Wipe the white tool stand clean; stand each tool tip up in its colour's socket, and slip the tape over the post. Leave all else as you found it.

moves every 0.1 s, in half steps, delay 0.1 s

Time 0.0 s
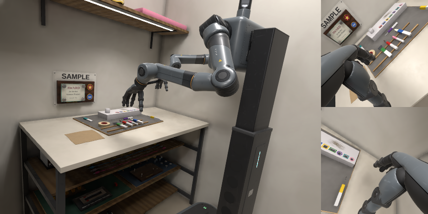C511 R503531611500600499435501576096t517487622i529606624m506607625r482607621e605464616 L471548490500600499564499423096t517513622i529394624m506393625r482393621e562501429

hold
B500500503
B499500509
B498500519
L500500498 B496500530
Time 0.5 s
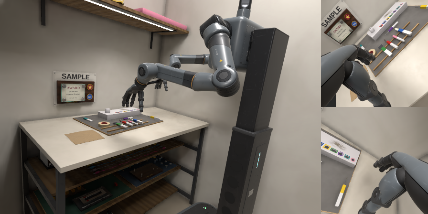C511 R502532610500600499434501575096t517487622i529606624m506607625r482607621e604464616 L471548488500600499565499424096t517513622i529394623m506393625r482393621e563501428

R498498496 L500500496 B495500540
B494500547
R500498496 B494500554
R500500498 L502500498 B493500561
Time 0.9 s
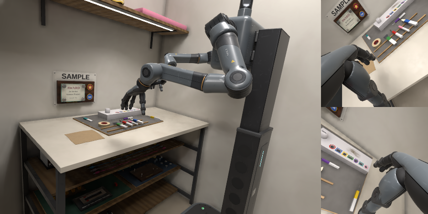C511 R490531594500600499426501567096t517487622i529606624m506607625r482607621e592464613 L475548470500600499574499433096t517513622i529394623m506393625r482393621e572500423

B492499568
B491499573
B491499576
B490499579
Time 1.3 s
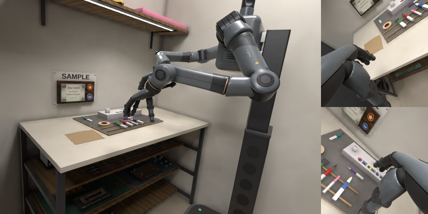C511 R476532566500600499413501550096t517487622i529606624m506607625r482607621e573464606 L486548442500600499586499449096t517513622i529394623m506393625r482393621e591500415

B490499582
B490499583
B490499582
R500500500 B490499581
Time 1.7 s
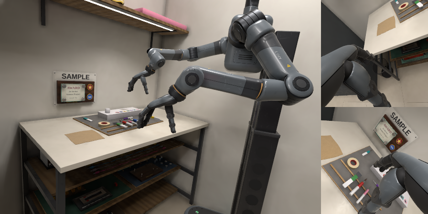C511 R467531530501600500404501528096t517487622i529606624m506607625r482607621e551464592 L507548412501600499596499472096t517513622i529394623m506393625r482393621e614500411

B491499578
B491499575
B492499569
B492499563
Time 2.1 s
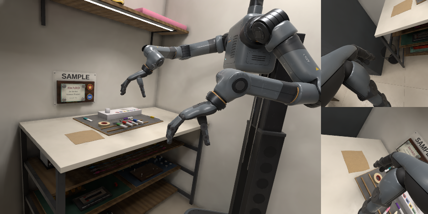C511 R467532494501600500400501505096t517487622i529606624m506607625r482607621e534464574 L533548388501600500600499495096t517513622i529394623m506393625r482393621e638500413

B493499556
B494499549
R500500502 B495499542
B496499533
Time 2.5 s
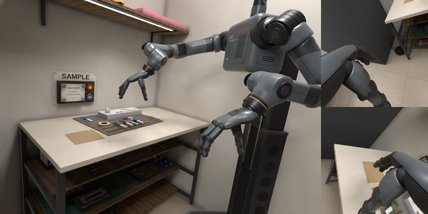C511 R472531470501600500401501488096t517487622i529606624m506607625r482607621e524464558 L554548376501600500599499511096t517513622i529394623m506393625r482393621e655500418

R500500504 B497500524
L496500502 B499500514
R498500504
B506500503
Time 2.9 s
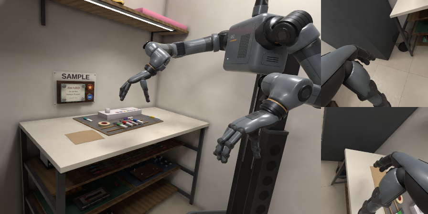C511 R475531461501600500402501482096t517487622i529606624m506607625r482607621e521464551 L563548372500600500598500517096t517513622i529394623m506393625r482393621e662500421

B516500507
R496502500 B527500514
B536500521
B545501525
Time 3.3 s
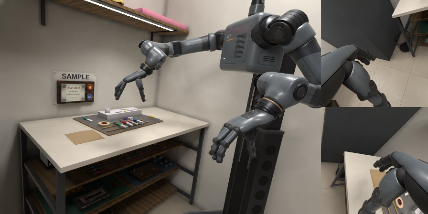C511 R468531457500600500402500480096t517487622i529606624m506607625r482607621e514464549 L558548370500600499598500519096t517513622i529394623m506393625r482393621e657501420

R496504496 L496502496 B553501528
B559502530
B563502532
B567502533
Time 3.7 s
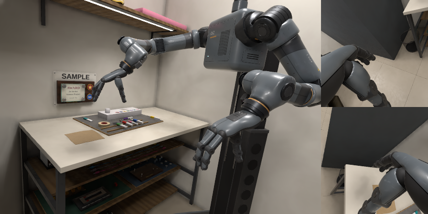C511 R448531440501600500404501472096t517487622i529606624m506607625r482607621e489464536 L545548360501600500596499527096t517513622i529394623m506393625r482393621e641500419

B569502533
B568503534
B566503533
R502498498 B563502529
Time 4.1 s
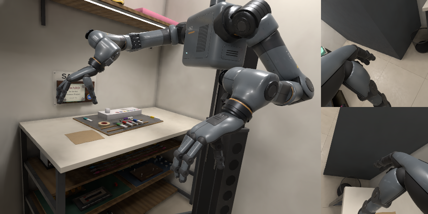C511 R425532416501600500407501463096t517487622i529606624m506607625r482607621e457464517 L529548347501600500593499537096t517513622i529394623m506393625r482393621e620500415

B558502525
B551502523
B543501520
B534501514
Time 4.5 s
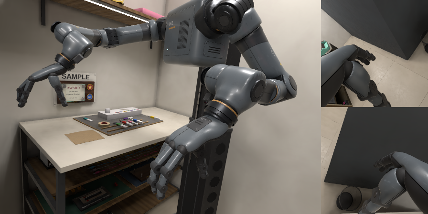C511 R408532395501600500410501456096t517487622i529606623m506607625r482607621e431464497 L517548335501600500590499544096t517513622i529394623m506393625r482393621e602500410

R504496506 L504498504 B525501510
B514501506
hold
hold
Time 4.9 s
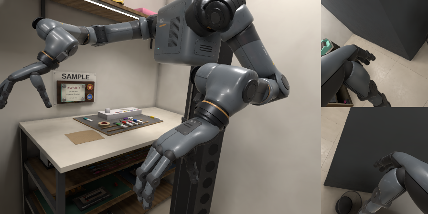C511 R402532388501600500412501453096t517487622i529606623m506607625r482607621e420464488 L513548330501600500589499546096t517513622i529394623m506393625r482393621e593500407

hold
hold
hold
hold
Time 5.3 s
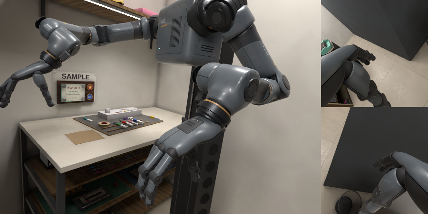C511 R403531389501600500411500454096t517487622i529606623m506607625r482607621e420464489 L514548331501600500589499546096t517513622i529394623m506393625r482393621e593500407

hold
hold
hold
hold
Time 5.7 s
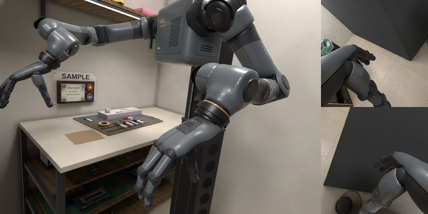C511 R402531389501600500411501454096t517487622i529606623m506607625r482607621e420464489 L513548331501600500589499546096t517513622i529394623m506393625r482393621e593500407

R500504500 L500504500 B500500500
R498516500e500514500 L498516500e500514500
R500532500e500532500 L500532500e500532500
R500542500e500544500 L500542500e500544500
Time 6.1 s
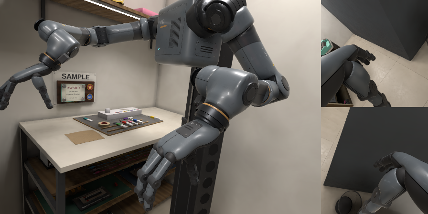C511 R402534389501600500411501454096t517487622i529606623m506607625r482607621e420465489 L513550331501600500589499546096t517513622i529394623m506393625r482393621e593501407

R500544500e500544500 L500544500e500544500
R500540500e500540500 L500538500e500542500
R500526500e500530500 L500526500e500532500
hold
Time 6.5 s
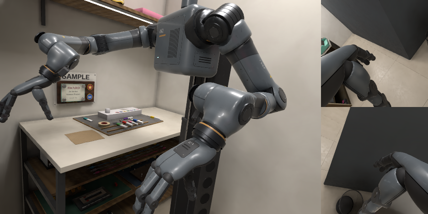C511 R402543389501600500411501454096t517487622i529606623m506607625r482607621e420474489 L513559331501600500589499546096t517513622i529394623m506393625r482393621e593511407

hold
hold
hold
hold
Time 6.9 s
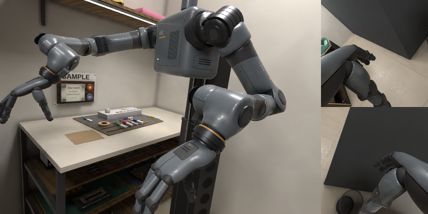C511 R402543389501600500411501454096t517487622i529606623m506607625r482607621e420476489 L513560331501600500589499546096t517513622i529394623m506393625r482393621e593512407

R501506514500504500500 L492486500
R502510534500508498500t500502501i500498501m500497500r500497500 L484468503
R501518566502514498500t500508502i499492501m500492500r501492500 L470440505
R500524592502522496500t500511501i499489501m500488500r501488500 L458418508
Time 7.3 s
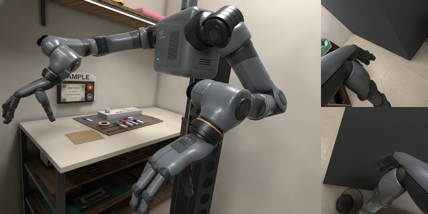C511 R403545393501600500410501457096t517489622i529604624m506605625r482605621e419476491 L511555331501600500589499546096t517513622i529394623m506393625r482393621e593513406

R499530612502526496500t500508501i499489500m500488500r501489500 L450404510
R500534618502528498500t500505500i500496500m500495500r500495500 L450404510
R503528596504524498500m500499500r500497500 L460424508
R503520568502516498500t500507501i500497501m500499500 L472446503
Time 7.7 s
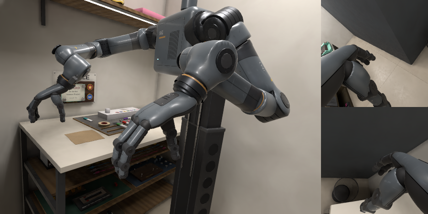C511 R402551417503600501403503475078t517499624i528593625m506593625r483593621e419476508 L500535333501600500589499546096t517513622i529394623m506393625r482393621e589514396

R501514552502512500500t500502500i500498500m500498500 L478456501e457526484
R501514552502512500500t500504500i500498500 L480456497498500502500e391568519
R501516560502516498500t500510500i500495500m500497500 L474450501e306594550
R500522578502520496500t500499500i500501500m500499500 L463438512502500500500e275570535
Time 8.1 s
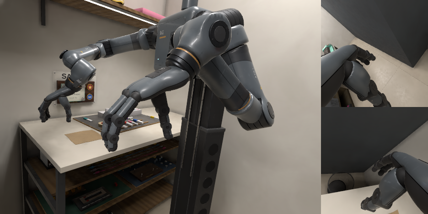C511 R403554429504600501401504485071t517504624i528591625m506592625r483592621e420476517 L496525332500600499589501546096t517513622i529394623m506393625r482393621e577521393

R498524590502522496500i500502500 L455424516e321524491
R503526600500524498500m500501500 L454416510e397494443
R507526604500524498500 L458414506e454480410
R509526606502526500500 L470428503e492474410
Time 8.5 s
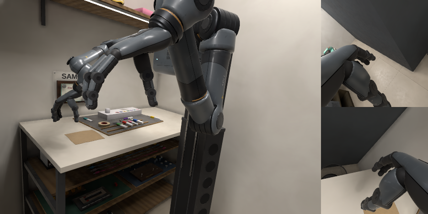C511 R403560449506600501400506503072t517502624i528591625m506591625r483592621e423474529 L486509335500600500589500546096t517513622i529394623m506393625r482393621e541529392

R507526606502526500500 L478452503e515476429
R505528608502526502500 L486476503e516484459
R505530608502526504500
R507532600500522506500
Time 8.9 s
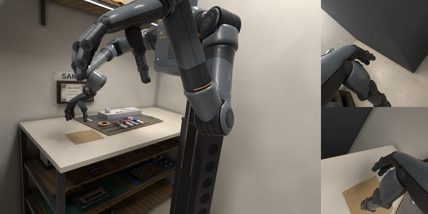C511 R404566472505600500403505522073t517502624i528591625m506591625r483592621e429471542 L482500336500600500589500546096t517513622i529394623m506393625r482393621e542525377

R508536588500518508500
R507544564500514508500
R504552538500510504500
R501554518500504502500
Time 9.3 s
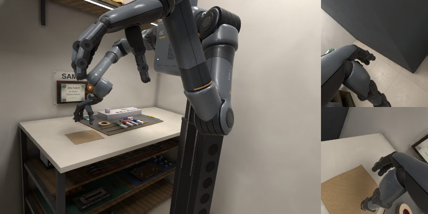C511 R405575489500600500406501534073t517502624i528591625m506591625r483592621e435469550 L482500336500600500589500546096t517513622i529394623m506393625r482393621e542525377

R498552506
R500542500
R502528500
R500514500
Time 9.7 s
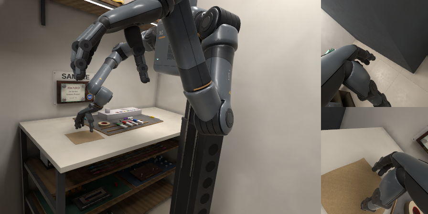C511 R405585490500600500406500535073t517502624i528591625m506591625r483592621e435476548 L482500336500600500589500546096t517513622i529394623m506393625r482393621e542525377

R500504500
hold
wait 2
R500502500
R500508500
